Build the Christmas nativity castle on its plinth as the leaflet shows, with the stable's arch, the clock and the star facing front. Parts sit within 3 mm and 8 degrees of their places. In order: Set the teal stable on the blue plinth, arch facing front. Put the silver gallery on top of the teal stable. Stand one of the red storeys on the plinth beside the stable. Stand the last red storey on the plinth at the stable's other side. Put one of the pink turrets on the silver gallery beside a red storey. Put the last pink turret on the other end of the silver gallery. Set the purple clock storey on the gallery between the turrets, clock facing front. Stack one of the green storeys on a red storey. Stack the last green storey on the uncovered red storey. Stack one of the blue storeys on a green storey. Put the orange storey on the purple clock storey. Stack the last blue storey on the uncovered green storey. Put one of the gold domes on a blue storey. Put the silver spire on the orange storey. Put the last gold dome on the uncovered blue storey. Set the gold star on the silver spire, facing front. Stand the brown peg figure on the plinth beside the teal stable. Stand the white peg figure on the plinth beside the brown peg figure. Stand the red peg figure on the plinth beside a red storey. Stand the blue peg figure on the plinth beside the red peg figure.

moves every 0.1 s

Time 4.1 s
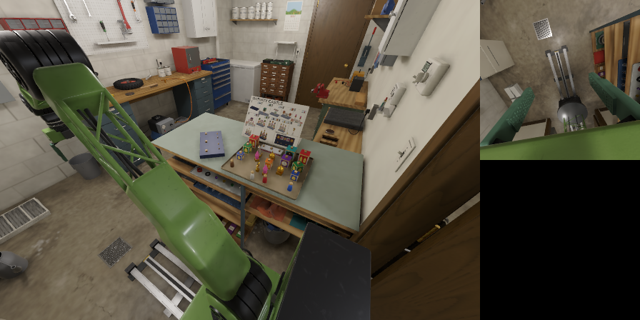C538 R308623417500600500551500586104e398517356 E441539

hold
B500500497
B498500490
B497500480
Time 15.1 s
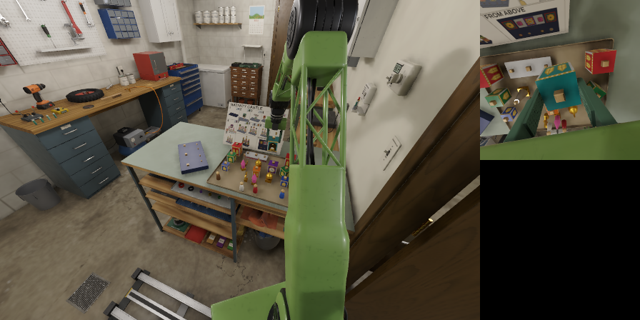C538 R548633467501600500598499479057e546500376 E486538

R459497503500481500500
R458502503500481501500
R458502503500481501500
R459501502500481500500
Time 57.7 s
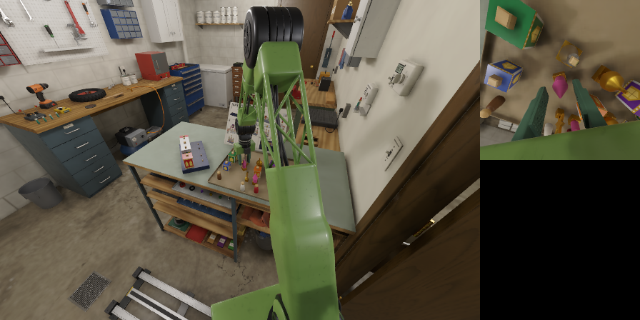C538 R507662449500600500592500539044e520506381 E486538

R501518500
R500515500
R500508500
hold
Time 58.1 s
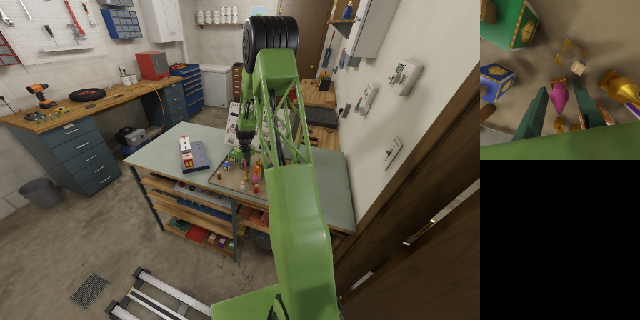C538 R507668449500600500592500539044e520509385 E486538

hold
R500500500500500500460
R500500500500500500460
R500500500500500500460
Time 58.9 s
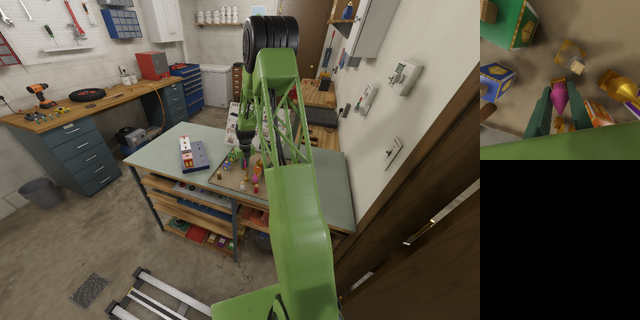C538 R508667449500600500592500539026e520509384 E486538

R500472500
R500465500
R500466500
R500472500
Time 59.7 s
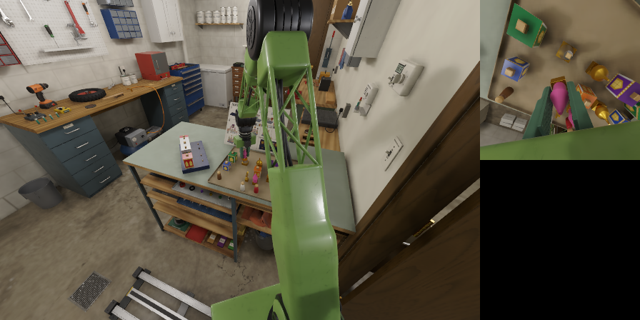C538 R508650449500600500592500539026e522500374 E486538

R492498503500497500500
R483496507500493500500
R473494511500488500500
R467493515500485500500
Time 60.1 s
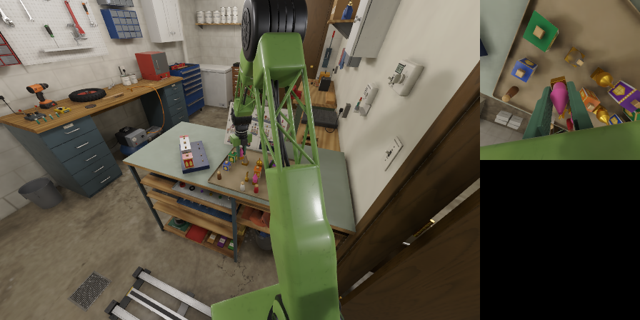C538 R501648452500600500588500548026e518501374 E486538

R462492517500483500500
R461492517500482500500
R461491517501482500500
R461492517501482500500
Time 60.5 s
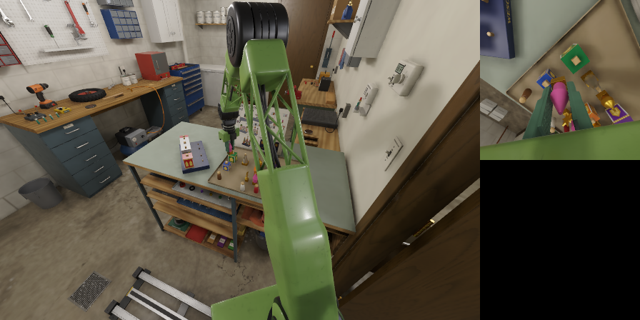C538 R484645459501600500572499569026e509504376 E486538

R461492517500483501500
R461492517500483501500
R462492517500482500500
R461491517501482500500
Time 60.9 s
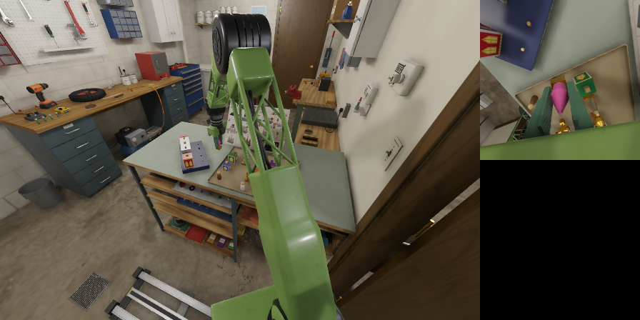C538 R467641466500600500551500586026e500509379 E486538

R461491517501483500500
R461492517500483500500
R461492517500482500500
R461492517501482501500
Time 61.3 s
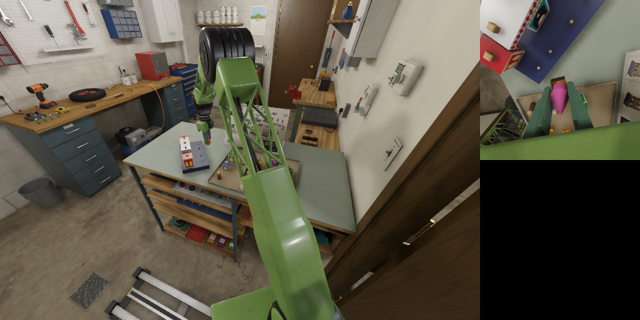C538 R450637474501600500526499596026e491515382 E486538

R462492517501482501500
R462492517500483500500
R461493517500483500500
R461492517501482501500
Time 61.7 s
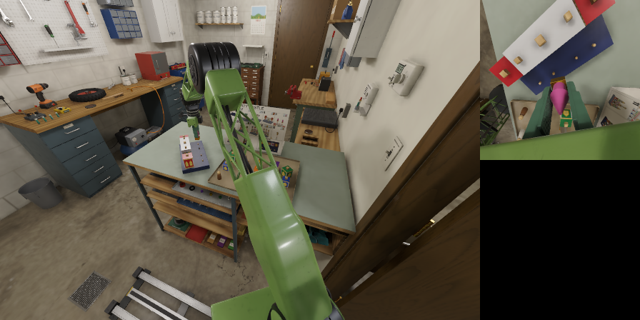C538 R434634481500600501500499600026e482523386 E486538

R461491517501482501500
R461492517500483500500
R462496516500483500500
R466501514501485500500
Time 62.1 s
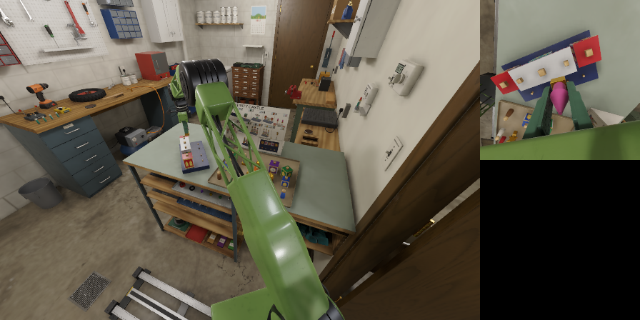C538 R417630488500600501474499596026e472534391 E486538

R479509509501491501500
R491515504500496501500
R499511501
hold
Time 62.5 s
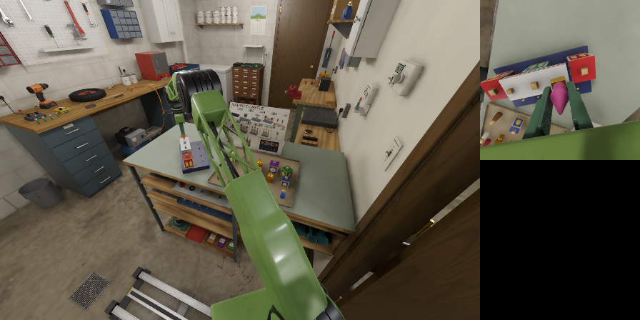C538 R411634491499600501465499594026e468540394 E486538

hold
hold
hold
R499504501
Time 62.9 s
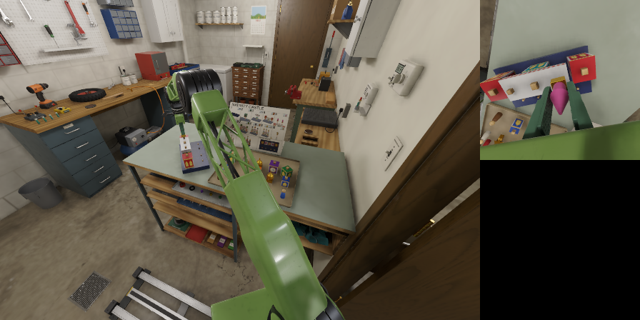C538 R411635490499600501465498594026e468540394 E486538

R499508503
R499509503
R500507501
R500507499
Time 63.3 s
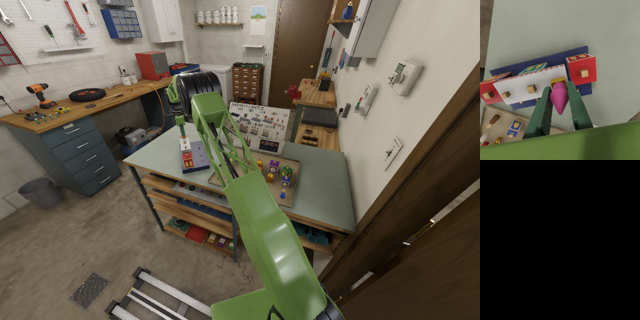C538 R411638491499600501465499594026e468542395 E486538

R500509498
hold
hold
R500501500
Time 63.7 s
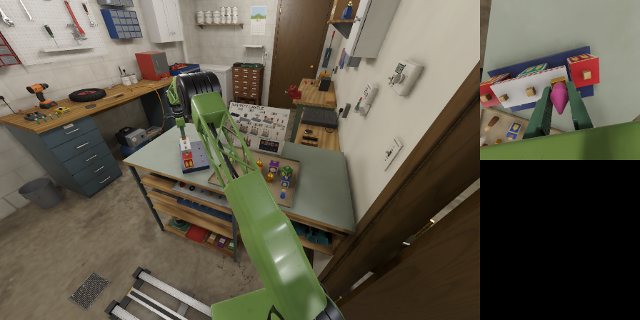C538 R411640491499600501465498594026e468542395 E486538

hold
hold
R501501500500500500514
hold
hold
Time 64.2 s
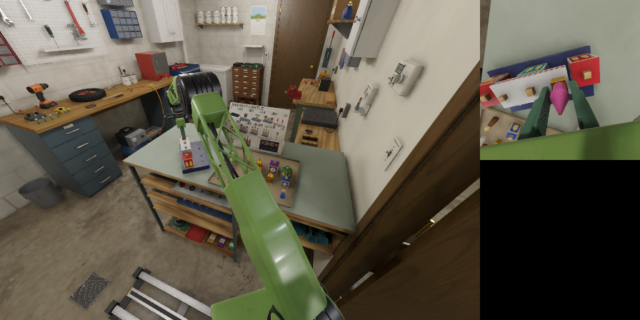C538 R411640491499600501465498594039e468542395 E486538

hold
R499494500
R499484500
R502471499500501500500
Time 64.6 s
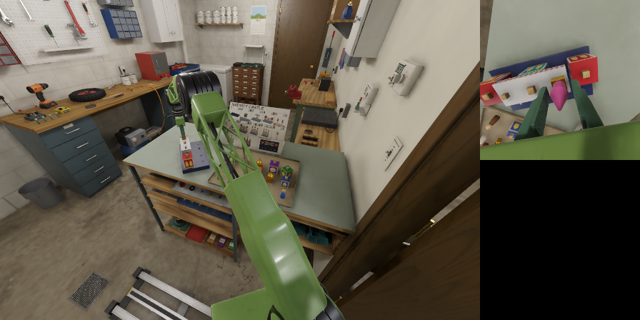C538 R411637491499600501465498594040e468541395 E486538

R506459497500503500500
R514461491500507500500
R523476484500513500500
R530492480500517500500
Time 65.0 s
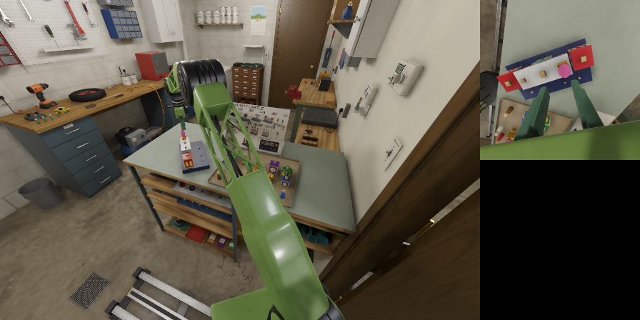C538 R417623487499600502476498597040e473531389 E486538

R532501480500518500500
R532506480499518499500
R532508479499518499500
R532507479500518500500
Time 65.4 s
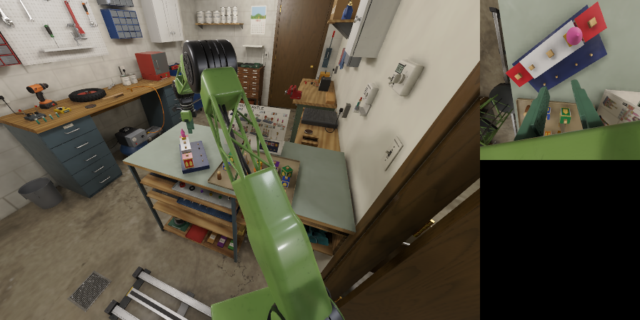C538 R430625478500600501503499600040e482519382 E486538

R532506479500518500500
R532507479499518500500
R532508479499518500500
R532507479500518500500
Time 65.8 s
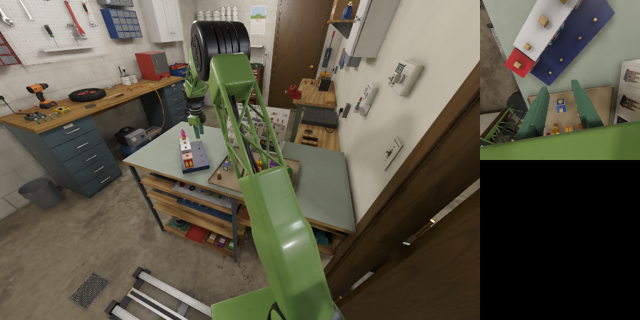C538 R444628469500600501530499595040e490510377 E486538

R532507479500518499500
R532507479499518499500
R531507479499518500500
R532507479499518500500
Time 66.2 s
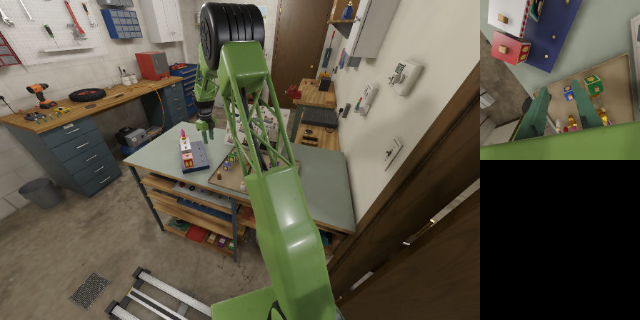C538 R458631460500600501555499583040e497504371 E486538

R532506479500518500500
R531507479500518500500
R532507479500518500500
R532507479499518500500
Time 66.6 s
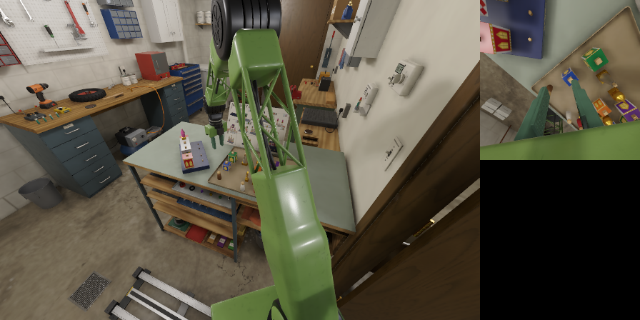C538 R470634452500600501573499568040e504498367 E486538

R531507479499518500500
R532507480500518500500
R532507479500518500500
R532507479499518500500
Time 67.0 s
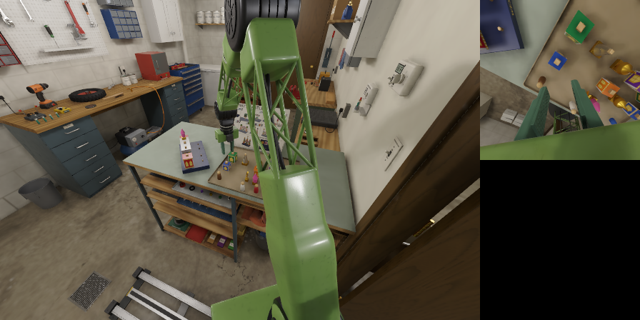C538 R486638442500600501591500542040e512494362 E486538

R531507479499518500500
R531508480500518499500
R532507479500518499500
R532507479500518500500
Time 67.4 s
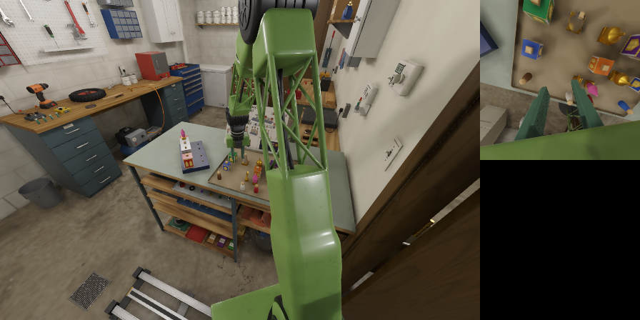C538 R500641433500600501599499516040e519490359 E486538

R532507479499518500500
R531507479499518500500
R531507480500518500500
R530509480500517500500
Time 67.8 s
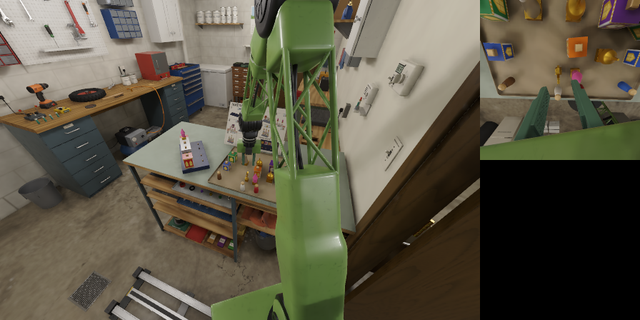C538 R514644424500600500599500489040e526488356 E486538

R527512482500516500500
R520515488500511500500
R509517494500505500500
R502516499
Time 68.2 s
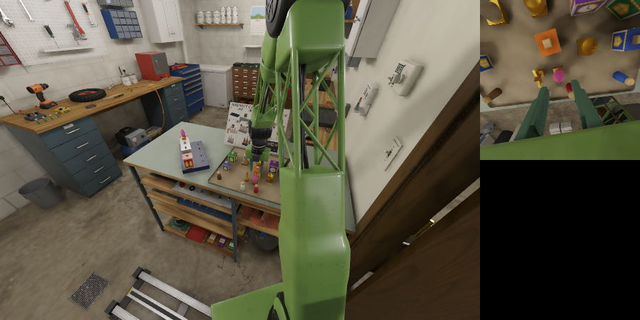C538 R522650418499600500596501472040e530488358 E486538

hold
hold
hold
hold
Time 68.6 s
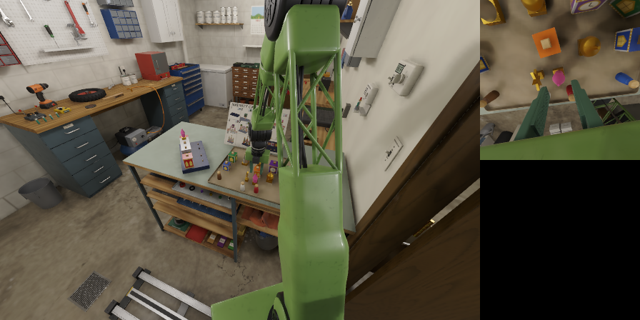C538 R522652418500600500596500472040e530489360 E486538

hold
R499507500
R498515501
R499520502
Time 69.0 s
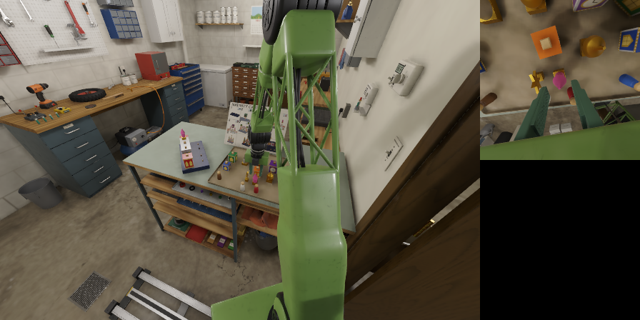C538 R522656419500600500596500472040e529491362 E486538

R500520501
R500521500500501500500
R500521500
R500518500
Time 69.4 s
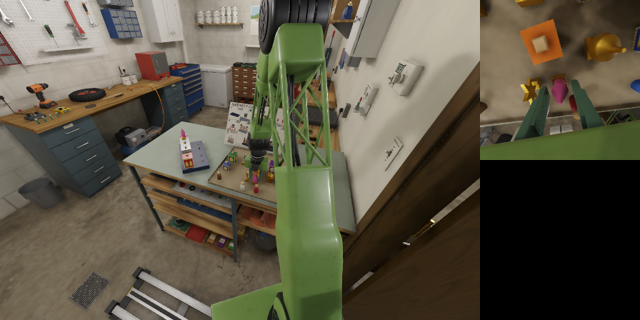C538 R522665419500600500596500472040e528496370 E486538

R500514500
R500508500
R500503500
hold
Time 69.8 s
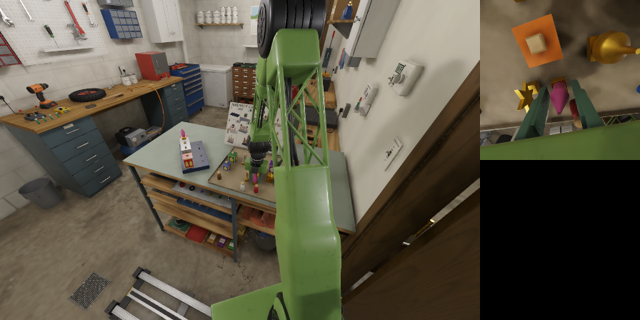C538 R522668419500600500596500472040e528499374 E486538

R500500500500500500460
hold
hold
hold
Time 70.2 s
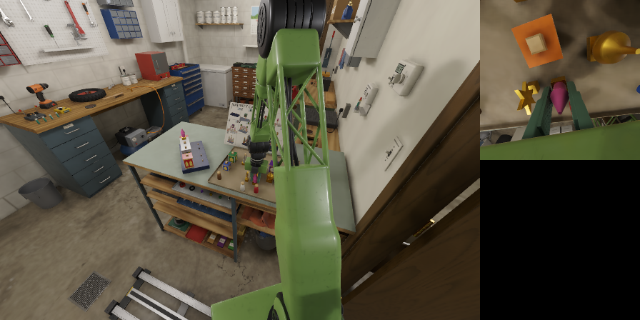C538 R522668419500600500596500472026e528499373 E486538

R500499500
R500493500
R500486500
R500477500
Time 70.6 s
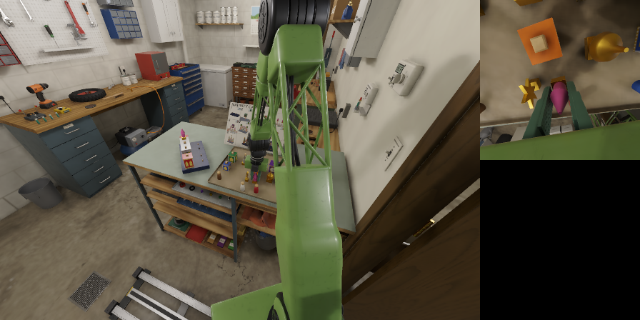C538 R522664419500600500596500472026e528497371 E486538

R500472500
R500473500
R500478500
R500488500
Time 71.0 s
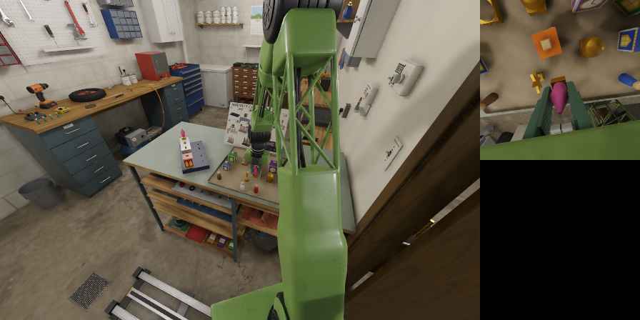C538 R522653419500600500596500472026e529490362 E486538

hold
hold
hold
R496491502
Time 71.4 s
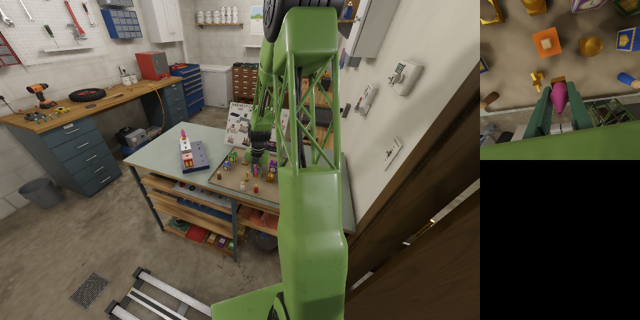C538 R521653419500600500596500472026e529490361 E486538

R491483505500502500500
R477482510500506499500
R464486516500510500500
R455490520500512500500
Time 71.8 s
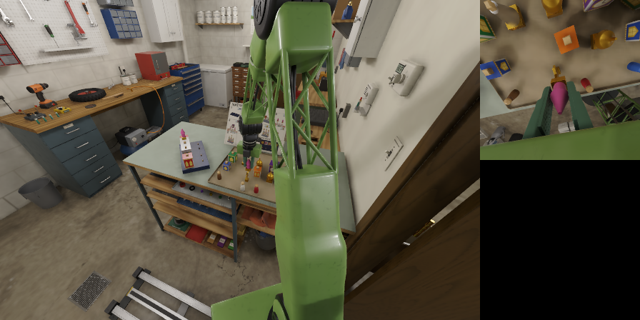C538 R512646423500600500593500464026e525489358 E486538

R454490521500512500500
R453491521500512500500
R453492521500512500500
R453492521500512501500
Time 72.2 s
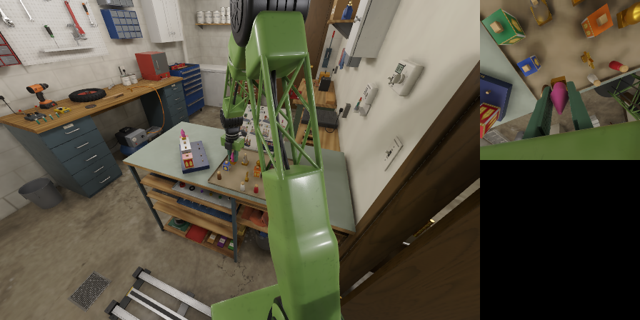C538 R489642433501600500584499445026e514492360 E486538

R453491521500513501500
R454491521501513500500
R454491521501512500500
R454491521500512500500
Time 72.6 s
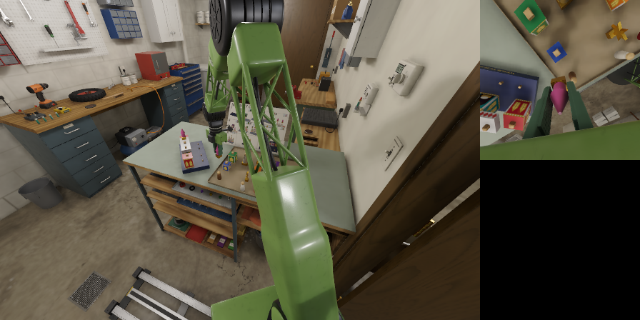C538 R472638441501600500573499432026e503496363 E486538

R454491520500512501500
R453492521500512501500
R454491521500512500500
R453492521500512500500
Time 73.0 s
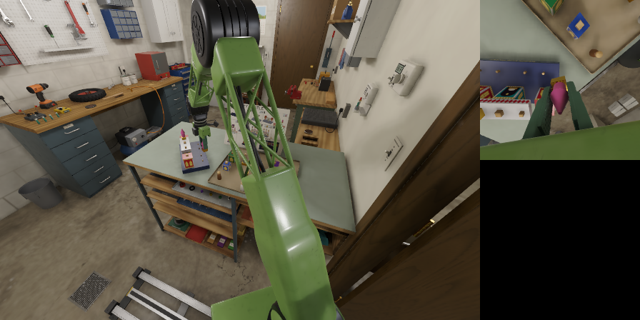C538 R449634451501600499558499418026e493502367 E486538

R453492521501512500500
R454491521501513500500
R454492520500512500500
R456496520500511501500
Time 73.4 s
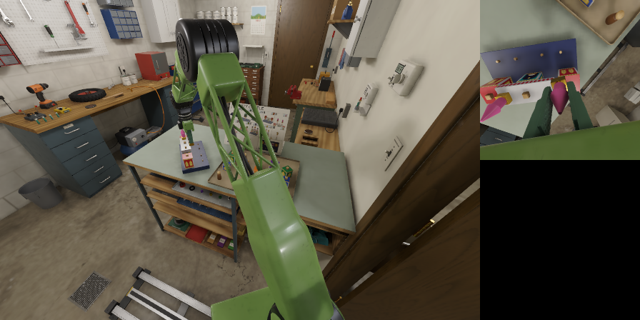C538 R429630460501600499542499409026e482511372 E486538

R461501518500510501500
R476509511500507500500
R491515504501503500500
R499511500
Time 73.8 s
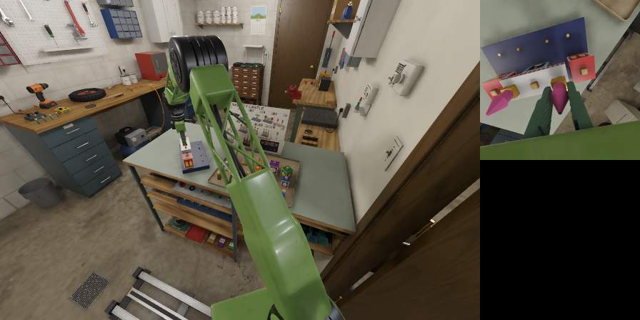C538 R420634464501600500534499406026e474518377 E486538

hold
R500500500
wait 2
R500503499
R500506498
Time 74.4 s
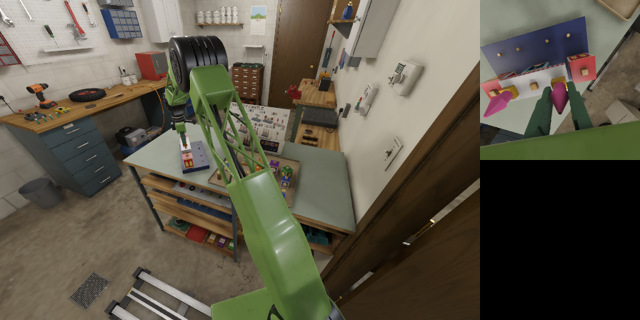C538 R420635464501600500534500406026e474518377 E486538

R500508499
R500507500
R500507500
R499507500
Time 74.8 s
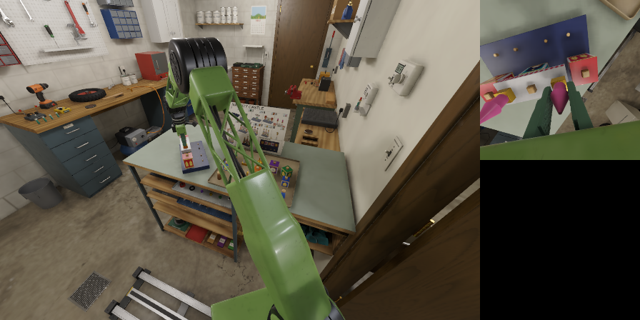C538 R420638463501600500534500406026e474519378 E486538

R499505500
R500502500
hold
hold
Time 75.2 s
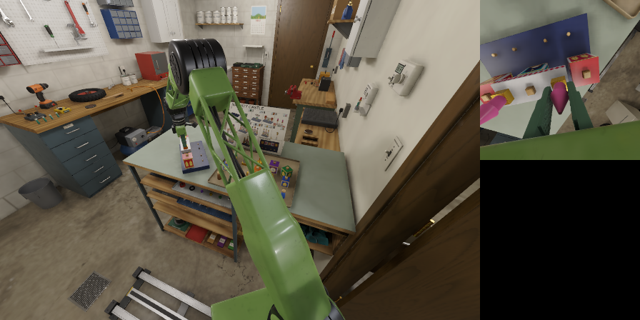C538 R420640464501600500534500406026e473520378 E486538

hold
R500500500500500500514
hold
hold
